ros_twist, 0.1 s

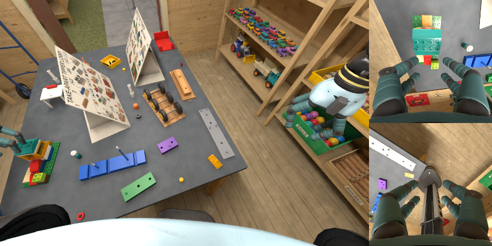R 364 -289 1128, -7 4 -100, -54 -84 0, 46, tips 19 -31 131, 19 31 131, -19 31 131, -19 -31 131. L 308 638 965, -9 -7 -99, 26 -97 4, 45, tips 18 31 131, 19 -30 131, -19 -30 131, -19 31 131. Base. Head 4 56. Camera 123 7 1464, 56 4 -83, 7 -100 0

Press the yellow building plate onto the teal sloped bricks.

right_twist: {linear: {x: 0.000, y: 0.000, z: 0.000}, angular: {x: 0.00, y: 0.00, z: 0.00}}
right_gripper: {position: 0.046}
right_thumb: {thumb_x: 0.000, thumb_y: 0.000, thumb_z: 0.000}
right_index: {index_x: 0.000, index_y: 0.000, index_z: 0.000}
right_middle: {middle_x: 0.000, middle_y: 0.000, middle_z: 0.000}
right_ring: {ring_x: 0.000, ring_y: 0.000, ring_z: 0.000}
left_twist: {linear: {x: 0.000, y: 0.000, z: 0.000}, angular: {x: 0.00, y: 0.00, z: 0.00}}
left_gripper: {position: 0.048}
left_thumb: {thumb_x: 0.000, thumb_y: 0.019, thumb_z: 0.010}
left_index: {index_x: 0.000, index_y: -0.012, index_z: 0.008}
left_middle: {middle_x: 0.000, middle_y: -0.015, middle_z: 0.010}
left_ring: {ring_x: 0.000, ring_y: 0.011, ring_z: 0.010}
cmd_vel: {linear: {x: 0.000, y: 0.000}, angular: {z: 0.00}}
head: {pan: 0.00, tilt: 0.00}
